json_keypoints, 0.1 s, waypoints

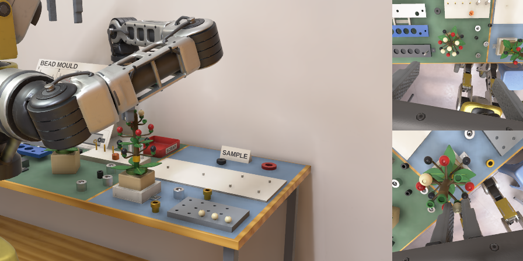R 380 6 216, 0 0 -100, -29 -96 0, 14. L 400 280 442, 0 0 -100, 0 -100 0, 110. Base. Camera -400 -930 527, 71 65 -28, 67 -74 0
{"right": {"points": [380.3, 6.2, 336.0, 385.3, 22.0, 215.9, 375.6, -10.2, 216.0]}, "left": {"points": [399.4, 279.8, 561.9, 399.5, 214.8, 441.9, 399.6, 344.8, 441.9]}, "base": [0.0, 0.0, 0.000]}

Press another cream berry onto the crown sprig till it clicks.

{"right": {"points": [380.6, 6.6, 322.0, 384.4, 19.1, 201.9, 376.6, -6.9, 202.0]}, "left": {"points": [399.9, 279.3, 562.0, 400.0, 214.3, 442.0, 400.0, 344.3, 442.0]}, "base": [0.1, 0.1, 0.000]}
